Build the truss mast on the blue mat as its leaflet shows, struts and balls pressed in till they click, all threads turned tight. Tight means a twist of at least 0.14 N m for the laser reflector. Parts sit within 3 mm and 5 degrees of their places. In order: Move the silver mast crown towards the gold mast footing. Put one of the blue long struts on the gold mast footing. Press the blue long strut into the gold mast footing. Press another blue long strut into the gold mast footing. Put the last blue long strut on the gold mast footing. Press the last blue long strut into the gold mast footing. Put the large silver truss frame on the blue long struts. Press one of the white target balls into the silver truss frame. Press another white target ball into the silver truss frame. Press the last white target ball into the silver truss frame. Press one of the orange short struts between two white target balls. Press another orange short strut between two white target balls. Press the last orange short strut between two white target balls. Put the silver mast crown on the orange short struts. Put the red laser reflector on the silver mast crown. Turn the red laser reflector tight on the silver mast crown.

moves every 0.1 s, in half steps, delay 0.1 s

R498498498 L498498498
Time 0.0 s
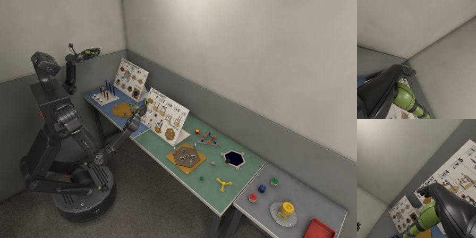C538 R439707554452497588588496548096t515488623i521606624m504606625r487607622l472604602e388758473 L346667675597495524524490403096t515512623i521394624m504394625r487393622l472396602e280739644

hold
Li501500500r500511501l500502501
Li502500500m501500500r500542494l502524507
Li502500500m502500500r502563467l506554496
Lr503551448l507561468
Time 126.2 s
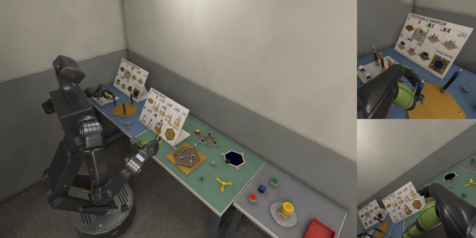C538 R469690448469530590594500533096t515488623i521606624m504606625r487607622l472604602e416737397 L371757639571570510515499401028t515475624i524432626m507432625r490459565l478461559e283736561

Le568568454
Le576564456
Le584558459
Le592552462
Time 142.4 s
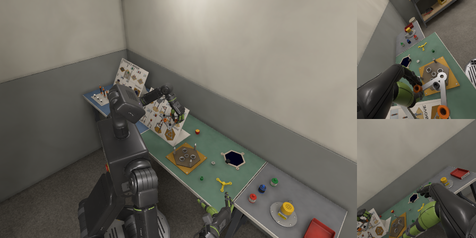C538 R538690372480530593598501521096t515488623i521606624m504606625r487607622l472604602e479737328 L498719528492600504414491551012t516468624i524442626m507440625r490457556l478458551e423712552

L496496500502500500500t503477491i497512495 B466564538
B466564538
B466563537
B467561535
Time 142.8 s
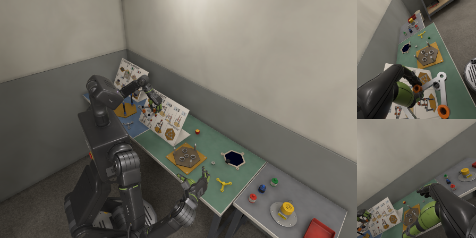C538 R515690406468530590594500533096t515488623i521606624m504606625r487607622l472604602e464737352 L455719555491600503409491540012t516468624i523441626m507440625r490457556l478458551e383711568

B469558534
B471554532
B473551530
B475547528
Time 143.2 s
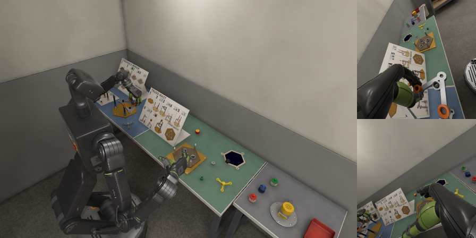C538 R496690426461530587591500541096t515488623i521606624m504606625r487607622l472604602e449737370 L425719569491600503406491532012t516468624i523441626m507440625r490457556l478458551e347711577

Lt502477491i498513495 B478542525
B481536521
B485530517
B488524514
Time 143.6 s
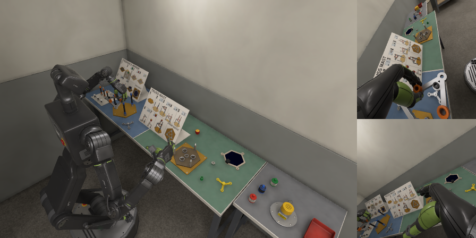C538 R480689441455530584588500547096t515488623i521606624m504606625r487607622l472604602e438737381 L398719579491600502404491525012t516468624i524442626m507440625r490457556l478458551e323711582

B491518511
B494511507
hold
hold
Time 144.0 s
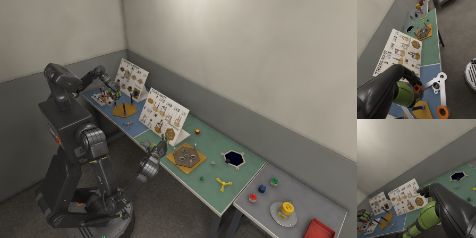C538 R476689445453530583587500549096t515488623i521606624m504606625r487607622l472604602e434737385 L392719581491600502403491523012t516468624i524442626m507440625r490457556l478458551e314711583

hold
hold
hold
hold
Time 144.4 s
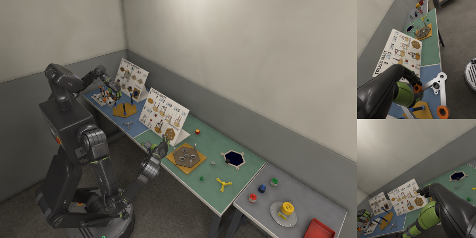C538 R477690444453530583587501549096t515488623i521606624m504606625r487607622l472604602e434737385 L393719581491600502403491523012t516468624i524442626m507440625r490457556l478458551e315711583

hold
hold
hold
L504502524
L510506553
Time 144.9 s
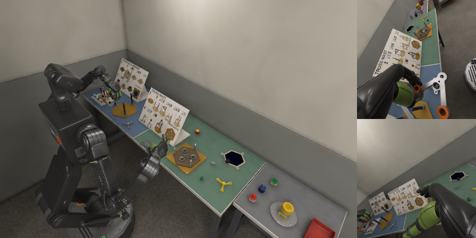C538 R477690444453530583587500549096t515488623i521606624m504606625r487607622l472604602e434737385 L393719581491600502403491524012t516468624i524442626m507440625r490457556l478458551e315711583

L516510578
L518512594
L520514602500502500500
L520514602
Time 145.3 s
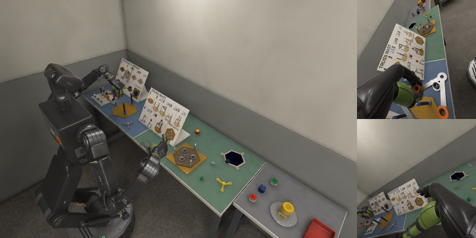C538 R477690444453530583587500549096t515488623i521606624m504606625r487607622l472604602e434737385 L396722599491600501403491524012t516468624i524442626m507440625r490457556l478458551e321710584

L520514602
L520514600
L518512594
L517514584
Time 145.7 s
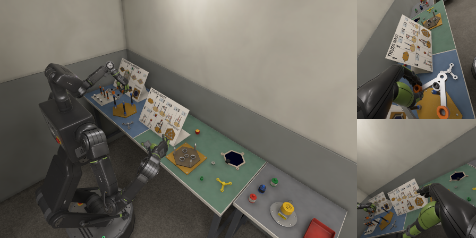C538 R477690444453530583587500549096t515488623i521606624m504606625r487607622l472604602e434737385 L400726621491600501403491524012t515468624i524442626m507440625r490457556l478458551e332705587

L511524555502502500500t501477491i498512495
L504532524
L499522506
Lt504477491i497510496m499511495
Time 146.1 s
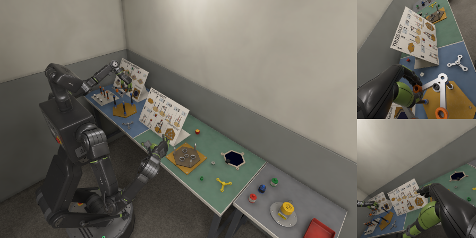C538 R477690444453530583587500549096t515488623i521606624m504606625r487607622l472604602e434737385 L402733631490600501404490525011t513467624i525443625m507439625r490457556l478458551e338703587

hold
L498496500500498500500
hold
L498498498500498500500
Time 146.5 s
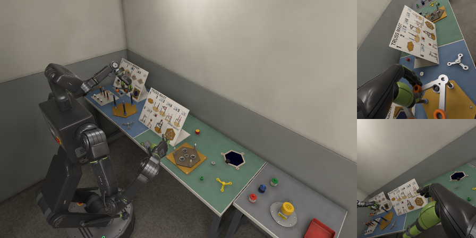C538 R477690444453530583587501549096t515488623i521606624m504606625r487607622l472604602e434737385 L402733631491600501403491524011t513467624i524442625m506439625r490457556l478458551e338703587

L498508498500490498500
L498520498500482496500
L496528498498478496500
L496524500498478498500t506477491
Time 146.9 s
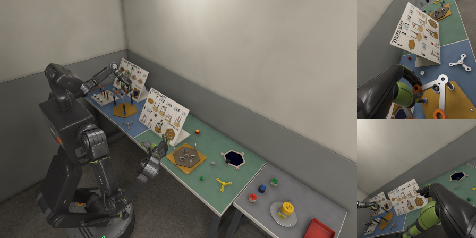C538 R477690444453530583587500549096t515488623i521606624m504606625r487607622l472604602e434737385 L402737631493600500401493513011t513467624i524442625m506439625r490457556l478458551e334708586

L496514500500484498500
hold
L498496498500500500500
hold
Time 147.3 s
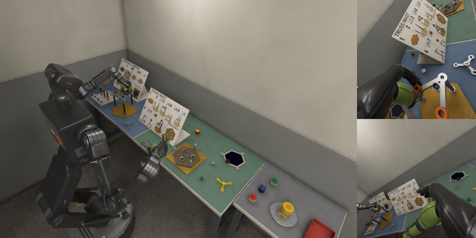C538 R477690444453530583587500549096t515488623i521606624m504606625r487607622l472604602e434737385 L402739631494600499400494506011t515467624i524442625m506440625r490457556l478458551e332710585

hold
L500496500498512502500
L500496500496524504500
L500500500498518502500
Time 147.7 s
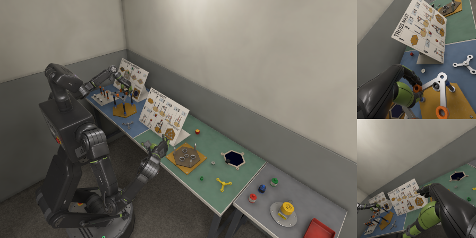C538 R477690444453530583587500549096t515488623i521606624m504606625r487607622l472604602e434737385 L402739631492600498401493515011t515467624i524442625m506440625r490457556l478458551e335708586

L498506500
L496512498
L496518498500500500500
L498520498
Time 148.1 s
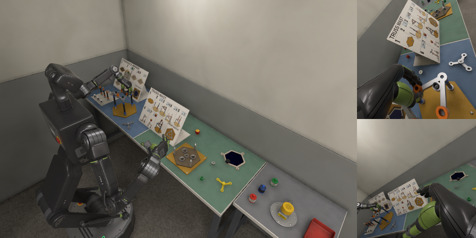C538 R477690444453530583587500549096t515488623i521606624m504606625r487607622l472604602e434737385 L402742631492600498402493518011t516467624i524442625m506440625r490457556l478458551e335709585

L500520500
L500512500
hold
hold
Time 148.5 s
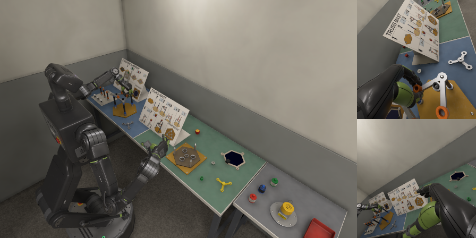C538 R477690444453530583587500549096t515488623i521606624m504606625r487607622l472604602e434737385 L402745631492600498402493518012t515468624i525442625m506440625r490457556l478458551e336710585

L498500498t502488496i499506498m500506497
Lt501500500i500501500m500501500
Lt500502500i500498500m500498500
Lt500504500i500495500m500495500
Lt500509500i500488500m500489500r500501502l500501501
Lt500511500i500486500m500488500r500504503l500501504
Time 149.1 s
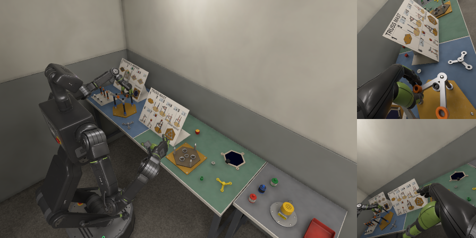C538 R477690444453530583587501549096t515488623i521606624m504606625r487607622l472604602e434737385 L402746631492600498402493518022t515472624i525436625m506434625r490457556l478459551e336710585

Lt500507500i499491500m500493500r500501505l500501503
Lt500502500i499497500r500501503l501501505
Lr500499505l500500503
L498498500l500500503
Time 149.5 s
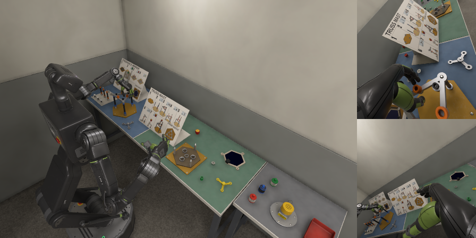C538 R477690444453530583587500549096t515488623i521606624m504606625r487607622l472604602e434737385 L402746631492600498402493518037t515479624i524427625m506427625r490459561l478460557e336710585

Lr500499503
Lr500500502
Ll501500501
hold
Lr500501501
L500484498t500497500i500502500m500501500l500501501
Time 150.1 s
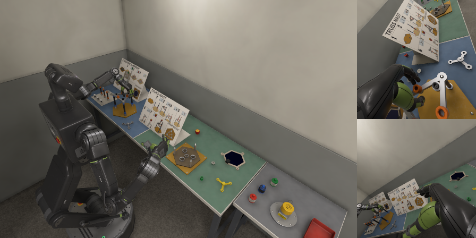C538 R477690444453530583587500549096t515488623i521606624m504606625r487607622l472604602e434737385 L402746631492600498402493518037t515479624i524428625m506427625r490459565l479460559e336710585

L500462500t500492499i499504499m500503499r500500499l500501499
L500442500498494500500t500497500i500502500m500501500r499500500l500501501
L500432502494482501500t500502500i500499500r500500501
L486440505488466501500
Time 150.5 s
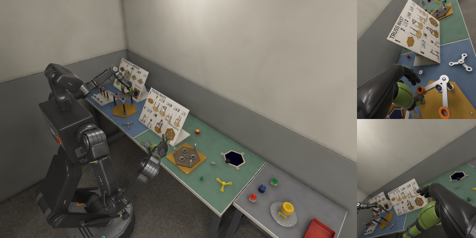C538 R477690444453530583587500549096t515488623i521606624m504606625r487607622l472604602e434737385 L403735631492600496401493512031t515475624i524430625m506429625r490460566l479461559e337706586

L459456513484454499500
L434476519482448497500
L424490522480446496500
L420498521480446494500
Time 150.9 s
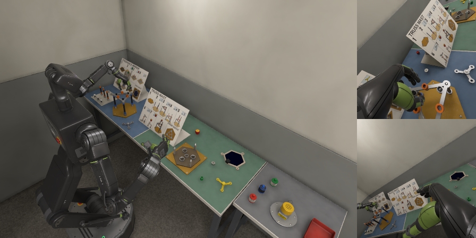C538 R477690444453530583587500549096t515488623i521606624m504606625r487607622l472604602e434737385 L394729634497599483402494481034t515478624i524428625m506428625r490460566l479461560e325706586

L420500521483446493500
L420500519485446491500e413506481
L420500519485446489500e410500476
L418502519485444489500e412500471
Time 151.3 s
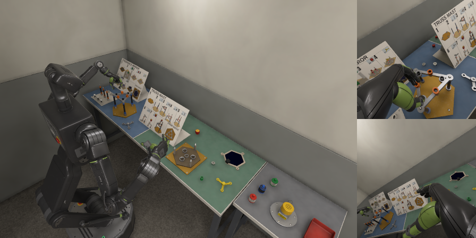C538 R477690444453530583587500549096t515488623i521606624m504606625r487607622l472604602e434737385 L375729639515595472420495440034t515478624i524428625m506428625r490460566l479461560e307708582

L418508517485444487500
L420516515487446485500
L422522516489446483500
L424530516491446483500
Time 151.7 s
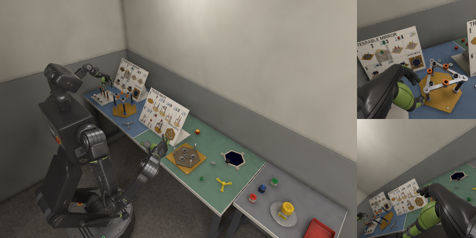C538 R477690444453530583587500549096t515488623i521606624m504606625r487607622l472604602e434737385 L359732643537590475450496414034t515478624i524428625m506428625r490460566l479461560e289708573

L429538512493446483500
L435548511495444484500
L439554511497444484500
L441558509500444482500
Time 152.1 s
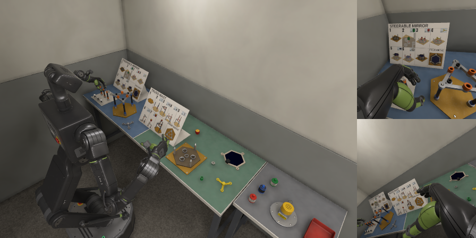C538 R477690444453530583587500549096t515488623i521606624m504606625r487607622l472604602e434737385 L347739646554584489483498401034t515478624i524428625m506428625r490460566l479461560e279716561

L447562506502444482500
L453566504502446482500
L455566504503446482500
L457568504507444485500
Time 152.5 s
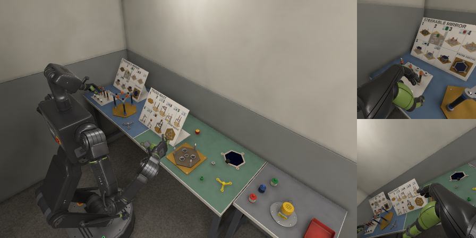C538 R477690444453530583587500549096t515488623i521606624m504606625r487607622l472604602e434737385 L335754648565574518528499404034t515478624i524428625m506428625r490460566l479461560e281732547

L459566505509444485500
L465558505509450487500
L472550504507460489500
L484536503505472492500
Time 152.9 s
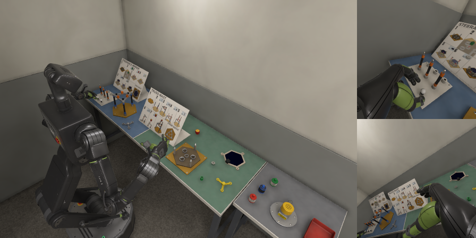C538 R477690444453530583587500549096t515488623i521606624m504606625r487607622l472604602e434737385 L327765650561566543557500418034t515478624i524428625m506428625r490460566l479461560e294747535

L496518502
hold
hold
hold
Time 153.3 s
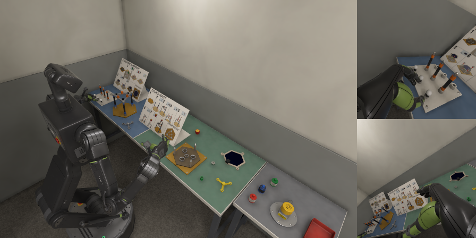C538 R477690444453530583587500549096t515488623i521606624m504606625r487607622l472604602e434737385 L326768650559564549564500423034t515478624i524428625m506428625r490460566l479461560e298749533

hold
hold
hold
L502500502
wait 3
L511502507
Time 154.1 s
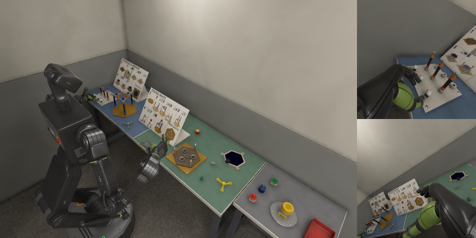C538 R477690444453530583587500549096t515488623i521606624m504606625r487607622l472604602e434737385 L326768651559564549564500423034t515478624i524428625m506428625r490460566l479461560e298749534

L523508516502502500500
L528514520
L528516520500502500500
L528520520
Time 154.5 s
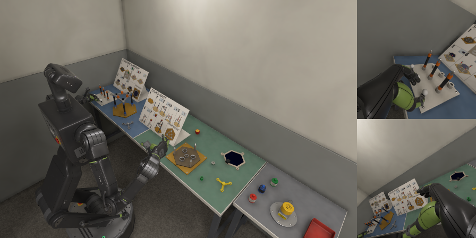C538 R477690444453530583587500549096t515488623i521606624m504606625r487607622l472604602e434737385 L330771654559564549563501422034t515478624i524428625m506428625r490460566l479461560e302750537

L524522520
L515514513
hold
L500500500
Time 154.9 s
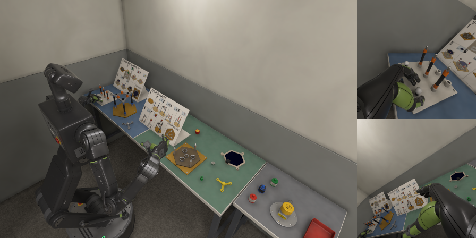C538 R477690444453530583587500549096t515488623i521606624m504606625r487607622l472604602e434737385 L335774657560564548563501422034t515478624i524428625m506428625r490460566l479461560e306750540

hold
hold
hold
L498500500
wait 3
Lt500496500i500504500m500504500
L500498500
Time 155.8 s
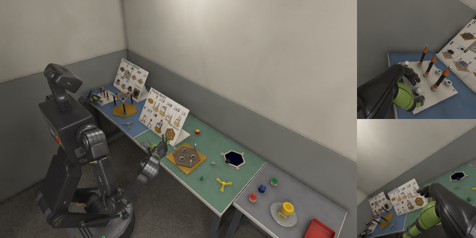C538 R477690444453530583587500549096t515488623i521606624m504606625r487607622l472604602e434737385 L334774657560564548563500422031t515476624i524430625m506430625r490460566l479461560e306750540

Lt500496500i500504500m500504500
Lt500497500i500505500m500504500
Lt500497500m500504500
Lt500497500i500505500m500504500
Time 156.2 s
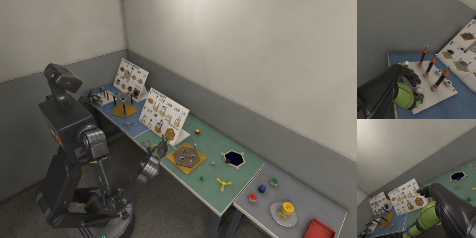C538 R477690444453530583587500549096t515488623i521606624m504606625r487607622l472604602e434737385 L334774657560564548563500422022t515472624i524435625m506435625r490460566l479461560e306750540

Lt500497500i500505500m500504500
Lt500497500i500505500m500504500
Lt500497500i500505500m500504500
Lt499502500i500505500m500504500
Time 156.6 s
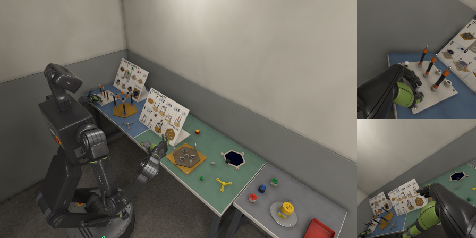C538 R477690444453530583587500549096t515488623i521606624m504606625r487607622l472604602e434737385 L334774657560564548563501422013t516469624i524442625m506440625r490460566l479461560e306750540

Li500505500m500505500
Li500505500m500499500
Li500505500
Lt501494499i499501499m500502499r500500499l500500499
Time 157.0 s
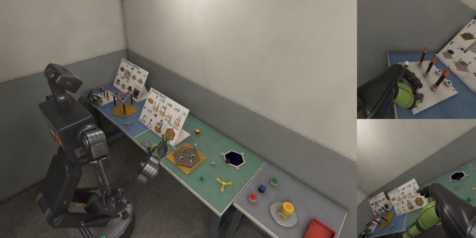C538 R477690444453530583587500549096t515488623i521606624m504606625r487607622l472604602e434737385 L334774657560564549563501422014t515472624i524447626m506440625r490460566l479461560e306750540

Lr500500497l501500498
Li499500499l501500497
L500488500t500496499i500502499r500500497
L500470500r500500497l500499498
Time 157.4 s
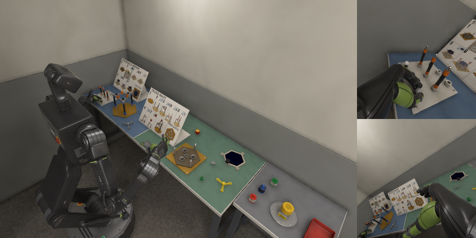C538 R477690444453530583587500549096t515488623i521606624m504606625r487607622l472604602e434737385 L334774657560564548563500422011t515470624i523446625m507442625r490460563l479461557e305750540

L500454500
L500448498r500499498l500499499
L511446491500504498500
L526446476500510498500
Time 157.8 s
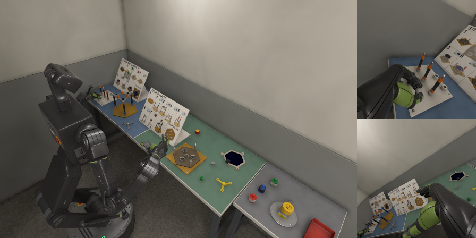C538 R477690444453530583587500549096t515488623i521606624m504606625r487607622l472604602e434737385 L336762655561563547561500421010t515470624i524446625m507442625r490459561l479460556e304749541

L543444461500516500500
L554440452500520500500
L559440447500524500500e474492496
L561440445502524500500m500503499l500500499e474490500
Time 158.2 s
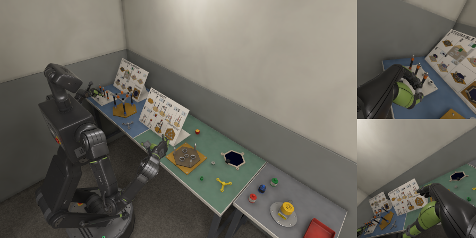C538 R477690444453530583587500549096t515488623i521606624m504606625r487607622l472604602e434737385 L346751646566564540551500414010t515470624i524446625m507442625r490459561l479460556e300748539

L563442445500524500500t500495500
L563440447500524498500t500495499r499500499l500500499
L563440447500524500500m499504499
L563440447500524500500t500494499i499503500r500499499l500500499
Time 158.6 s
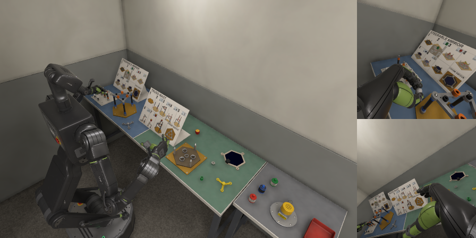C538 R477690444453530583587500549096t515488623i521606624m504606625r487607622l472604602e434737385 L362737632573564526534501406010t515470624i524447625m506443625r490459560l478460554e298746541

L564442449500524500500
L568446450500524498500
L576460458500524498500
L589478471500522500500e527488540
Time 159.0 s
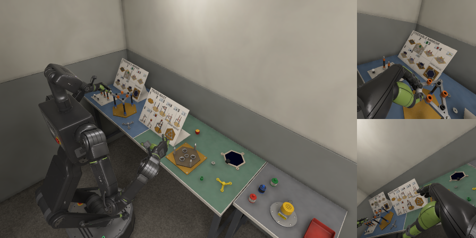C538 R477690444453530583587500549096t515488623i521606624m504606625r487607622l472604602e434737385 L375728623576563515519501402009t515470625i523447626m506443625r490458559l478460554e300744547

L594498486500522500500
L587510495500520498500
L566522500500516498500
L536534501
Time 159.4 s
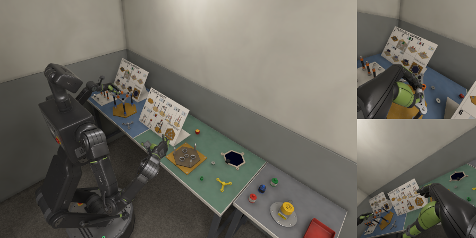C538 R477690444453530583587500549096t515488623i521606624m504606625r487607622l472604602e434737385 L394730620578563504505501400009t515470625i523447626m506443625r490458559l478460554e308743554

L510532501
L500518500t499495498i500501499
L498502500500500500500
Ll501500501
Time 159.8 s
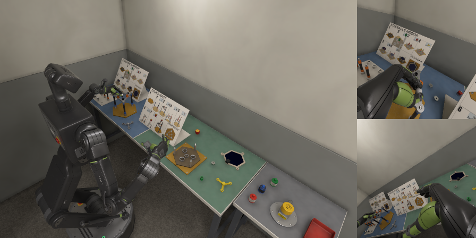C538 R477690444453530583587500549096t515488623i521606624m504606625r487607622l472604602e434737385 L395734620578563504504501400010t514470624i523447625m506443625r490458559l478460554e308745552

Lt500495499r500501501
hold
L500500502498500500500
L502500502494500503500
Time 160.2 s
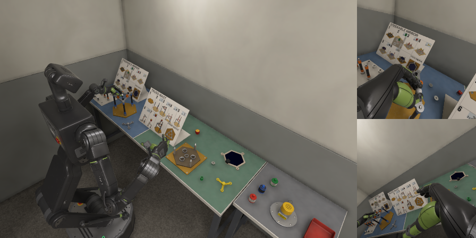C538 R477690444453530583587500549096t515488623i521606624m504606625r487607622l472604602e434737385 L395734620578563503504500400010t514470624i523447625m506443625r490459560l479460555e308745552

L504500502491500509500
L506500502489500513500
L508500503487500511500
L504498502491500507500
